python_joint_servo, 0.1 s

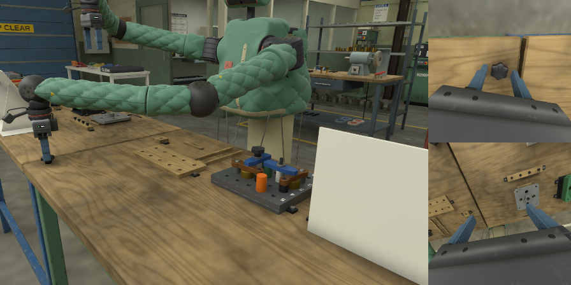R joints 106 48 -85 105 -75 104 -121, 736 -231 362, 0 0 -100, 0 -100 0, 110. L joints 75 11 -68 53 66 -96 27, 1017 27 32, -1 0 -100, -20 -98 0, 51. Torso joints 669. Base. Camera 1212 1095 382, -61 -73 -31, -77 64 1
right.servo_j([1.852, 0.844, -1.475, 1.831, -1.315, 1.811, -2.116])
right.gripper.move(0.110)
left.servo_j([1.309, 0.188, -1.181, 0.926, 1.159, -1.670, 0.466])
left.gripper.move(0.051)
torso.move(0.669)
base.move(0.000, 0.000, 0.000)

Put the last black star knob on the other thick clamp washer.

left.servo_j([1.300, 0.188, -1.182, 0.927, 1.153, -1.662, 0.465])
left.gripper.move(0.044)
